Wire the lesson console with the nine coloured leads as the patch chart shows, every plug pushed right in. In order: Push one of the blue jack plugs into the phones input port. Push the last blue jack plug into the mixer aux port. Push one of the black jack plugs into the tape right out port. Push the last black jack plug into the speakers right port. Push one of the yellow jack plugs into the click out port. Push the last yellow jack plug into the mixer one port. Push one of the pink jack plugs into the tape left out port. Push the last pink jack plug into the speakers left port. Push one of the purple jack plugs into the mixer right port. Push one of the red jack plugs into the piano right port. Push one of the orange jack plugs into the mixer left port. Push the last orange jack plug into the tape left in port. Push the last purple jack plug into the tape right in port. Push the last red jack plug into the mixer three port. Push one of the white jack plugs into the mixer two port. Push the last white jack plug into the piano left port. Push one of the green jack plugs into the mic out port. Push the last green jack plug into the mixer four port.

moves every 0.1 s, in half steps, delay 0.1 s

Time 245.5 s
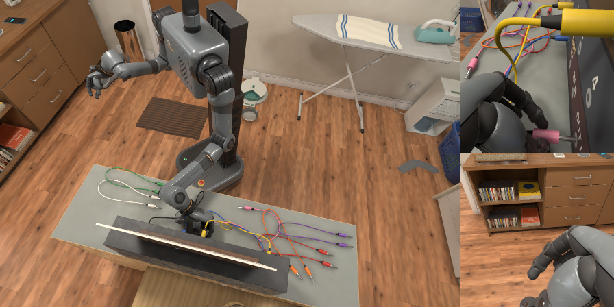C558 R340729469479583448420515558011t517527624i525565625m506544575r487540567e419732542 L481763313499584446403486480001t515465623i525441624m506455563r486457556e499733411

Lt503492498i500508498
Lt503490497i499510496
Lt503488496i499513495
L499500497t504486495i499515494
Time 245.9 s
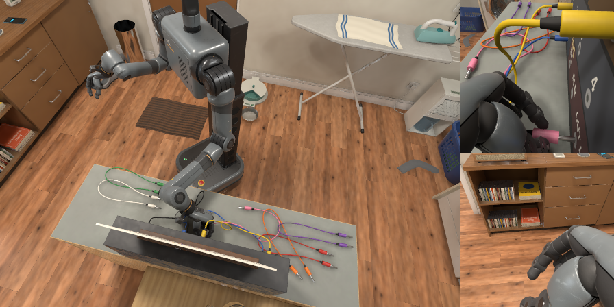C558 R340729469479583448420515558011t517527624i525565625m506544575r487540567e419732542 L481763313499584446403486480000t515464623i525441624m506455563r486457556e499733411

L498500496t504485495i499516494
L496500495
L497500491
L494500487i499516493
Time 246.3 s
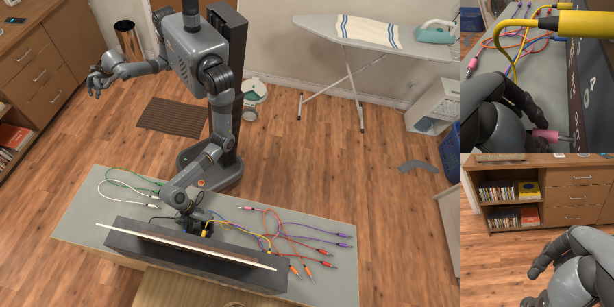C558 R340729469479583448420515558011t517527624i525565625m506544575r487540567e419732542 L481763312499584446403486480000t514463622i524442624m506455563r486457556e498733410

L494500487
hold
R499500497 L497504493t504489496i499512495
hold
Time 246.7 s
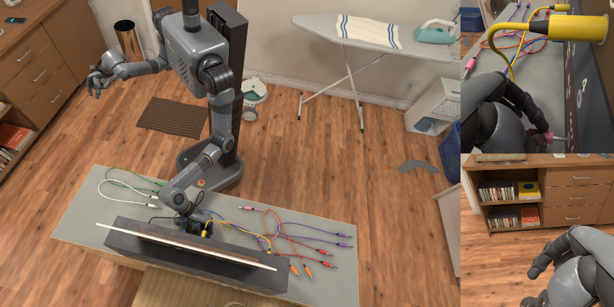C558 R340729470479583448420515558011t517527624i525565625m506544575r487540567e419732542 L481762311499584446403486480000t514459621i524444624m506455563r486457556e497733409

Lt504489496i499514494
Lt504491497i499512495
Lt504493498i499511496
L499504497t503494498i499510496
Lt503495499i499509497
hold
L500504500t503495499
Lt502496499i499506498
Lt501499499i500502499
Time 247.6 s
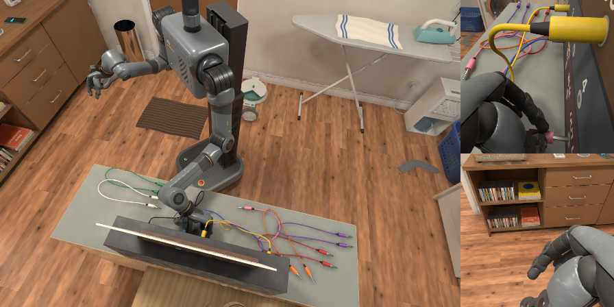C558 R340729469479583448420515558011t517527624i525565625m506544575r487540567e419732542 L481762311499584446403486480000t515460622i524444624m506455563r486457556e498733409

Lt500500499i500499500
Lt500501500i500498500
Lt500502500i500498500
Li500498500
Lt500502500
L503504507501500503500
L506504513500500504500
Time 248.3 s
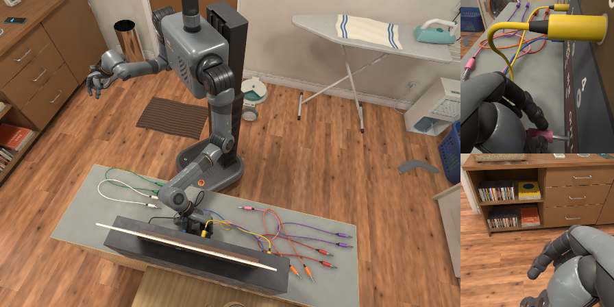C558 R340729469479583448420515558011t517527624i525565625m506544575r487540567e419732542 L480762311499584446403486481000t514462621i525442623m506455563r486457556e497733409

L507506519500502507500i500499500
L506504520499502509500
L506506520499502509500t500499500
L505508518499500509500i500501500
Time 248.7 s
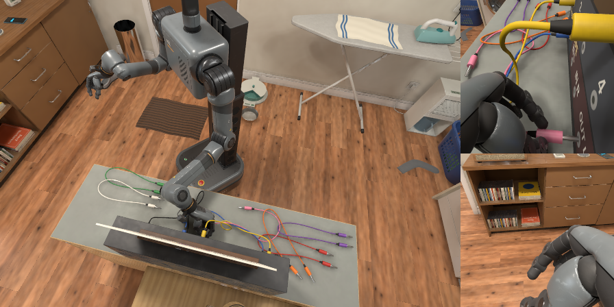C558 R340729469479583448420515558011t517527624i525565625m506544575r487540567e419732542 L482763315494584446404481481000t514463621i525440624m506455563r486457556e499734414

L505510515
L503506509500502504500i500502500
Lt500501500m500500501r500500501
hold
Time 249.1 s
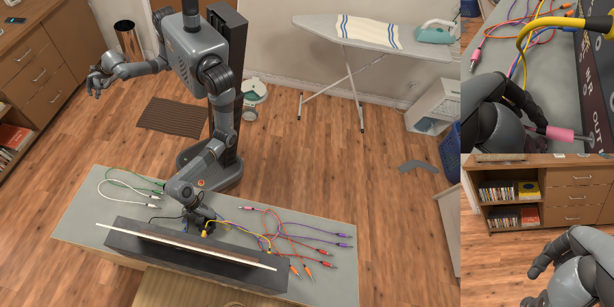C558 R340729469479583448420515558011t517527624i525565625m506544575r487540567e419732542 L483765318489583445404476482000t514462621i525440624m506455563r486457556e501734418

hold
L501500503
L502502504
L505502503
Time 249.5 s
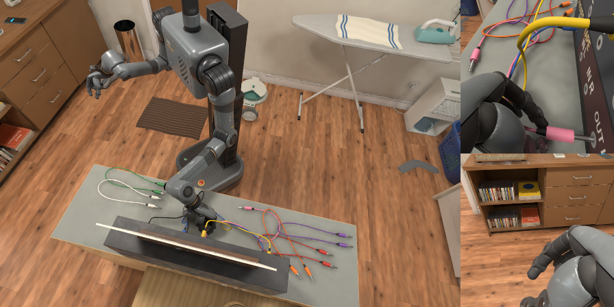C558 R340729469479583448420515558011t517527624i525565625m506544575r487540567e419732542 L483765318489583445404476482000t514464621i525441624m506455564r486457557e501734419

L505500503i500501499
hold
Li500501500
Lt502503502i500496501m500501511r500502510
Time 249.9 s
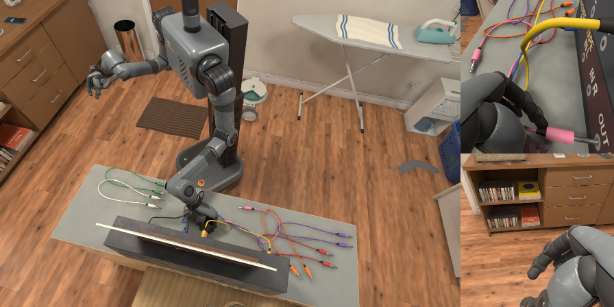C558 R340729469479583448420515558011t517527624i525565625m506544575r487540567e419732542 L483765319489583445405476482000t514464622i525442623m506455564r486457557e502734419

Lt503500502
Li500496501
Lt501496501r500500502
Lt501498500i500501500
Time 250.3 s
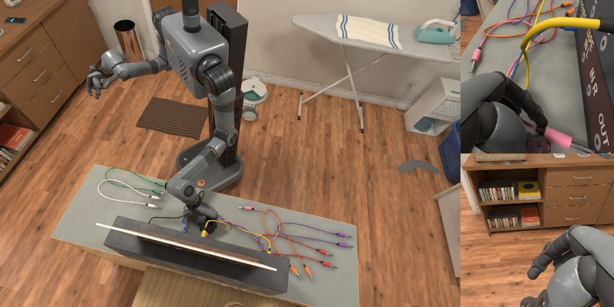C558 R340729469479583448420515558011t517527624i525565625m506544575r487540567e419732542 L483765319489583445404476482002t517465623i525437625m506456575r487459567e502734419

Lt500495498i499507498m500500498r500500498
Lt500498500i500502500m500500499r500501500
Lt500497500i500503500
Li500502501m500500501r500500501
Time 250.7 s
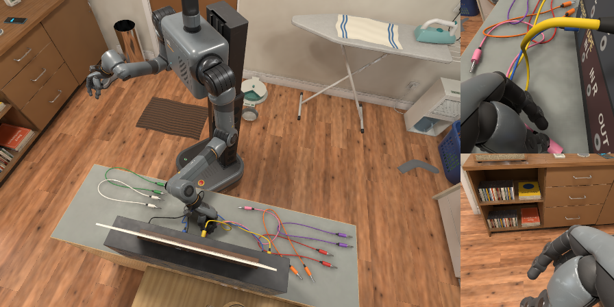C558 R340729469479583448420515558011t517527624i525565625m506544575r487540567e419732542 L483765319489583445404476482000t517460623i525440624m506456574r487460566e502734419

Lt500497500i500504500
Li500504500
Li500505500
hold
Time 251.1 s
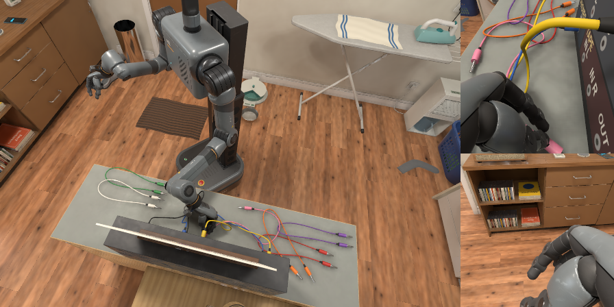C558 R340729469479583448420515558011t517527624i525565625m506544575r487540567e419732542 L483765319489583445404476482000t517458623i524444625m506456575r487460567e502734419

Lt500501500i500504500
Lt501495499i500504498m500500499r500500499
Lt501490497i499508496m500500497r500500497
Lt501491497i500506497
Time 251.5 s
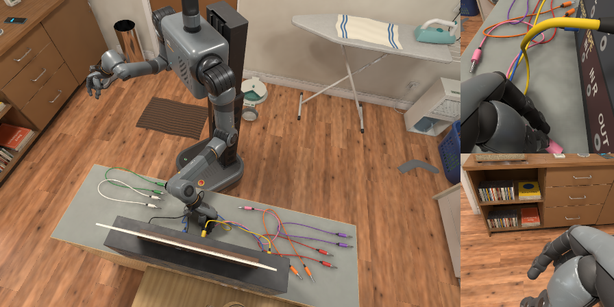C558 R340729469479583448420515558011t517527624i525565625m506544575r487540567e419732542 L483765319489583445404476482000t517459624i524447625m506456575r487460567e502734419

Lt501496499i500503499m500500497r500500498
L501494503500504500500t501502500i500499500m500501500
L502490504499510497500t501510500i501493500m500500502r500500502
L504482505500520496500t500515500i501489500m500500503r500500503e533496507
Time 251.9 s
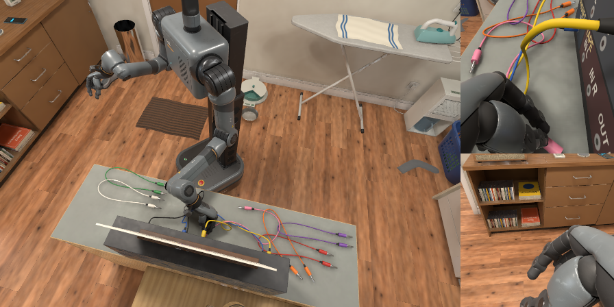C558 R340729469479583448420515558011t517527624i525565625m506544575r487540567e419732542 L483765319489583445404476484000t516457623i524446625m506456571r487460564e502734419

L505476508502530494500t500513500i501490500e553490506
L506478506500534493500e558488509
L504484505500536493500m500500501e555488514
L503494502502538494500
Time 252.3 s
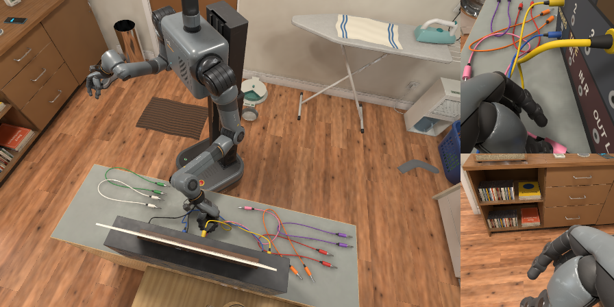C558 R340729469479583448420515558011t517527624i525565625m506544575r487540567e419732542 L484760320481584449402481505010t517472623i525435625m506456574r487460567e514732422

L503502502502538494500t500501500
L503508499500536493500
L503512499499532494500
L503510499499522497500
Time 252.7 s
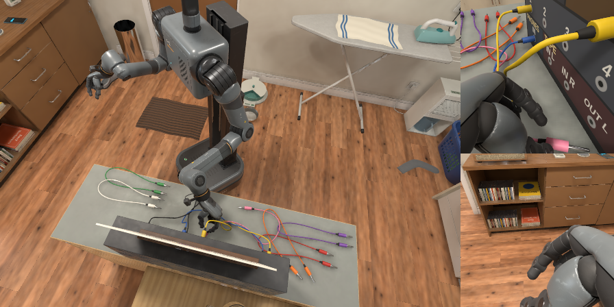C558 R340729469479583448420515558011t517527624i525565625m506544575r487540567e419732542 L485761321472585456406486532011t517473623i525435625m506456575r487460567e523729425

L503508499501512498500
L500504500501506498500
L500502500
hold
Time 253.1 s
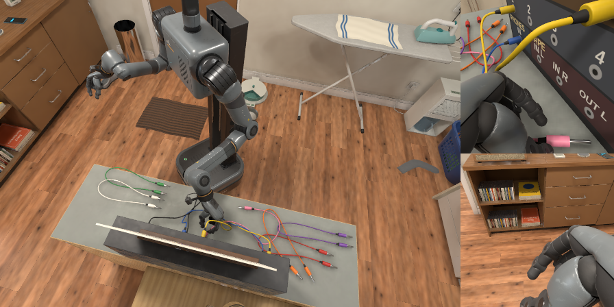C558 R340729469479583448420515558011t517527624i525565625m506544575r487540567e419732542 L485762321469586459409487540011t517473623i525435625m506456575r487460567e525728425

hold
L502510497
L500520493t500498500i500501500e500498496
L496526488i500502500e498500492
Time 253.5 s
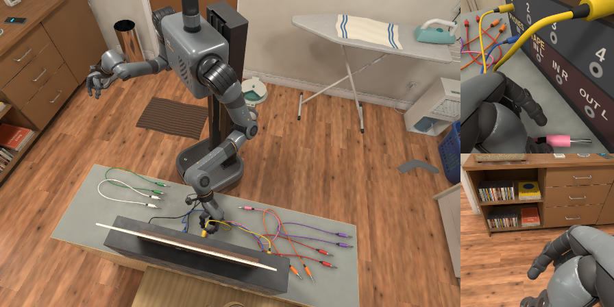C558 R340729469479583448420515558011t517527624i525565625m506544575r487540567e419732542 L485764320470586459409487540011t517473623i525435625m506456575r487460567e525728425

L494530487t501494499i500506499m500500497r500500498e494502491
L495526490t501500500i500499500m500500499r500501500e493504493
L494520491t500496499i500503499r500500499e494502494
L494514494t499502501i500498501m500500502r500500501
